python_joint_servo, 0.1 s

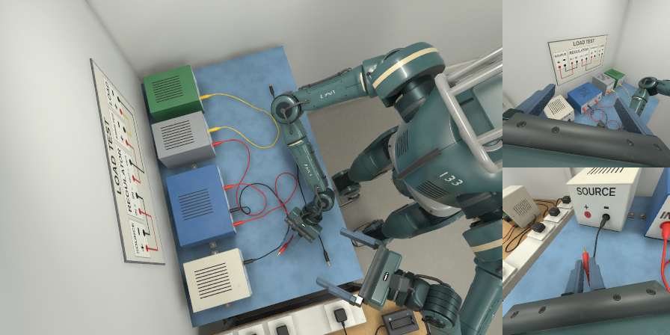R joints 63 21 -113 100 -6 -60 -81, 473 14 64, 75 32 -57, 41 -91 2, 11. L joints 49 40 -14 134 -107 74 4, 425 100 495, 59 -75 -30, -81 -56 -18, 110. Torso joints 484. Base. Camera 560 69 1291, -7 -27 -96, -90 43 -5
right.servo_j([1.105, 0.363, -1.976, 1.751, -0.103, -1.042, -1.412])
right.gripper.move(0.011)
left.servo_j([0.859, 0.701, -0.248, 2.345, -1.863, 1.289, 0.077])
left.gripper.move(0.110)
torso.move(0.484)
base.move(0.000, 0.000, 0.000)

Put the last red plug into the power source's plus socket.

right.servo_j([1.072, 0.224, -1.907, 1.609, -0.021, -1.163, -1.397])
right.gripper.move(0.000)
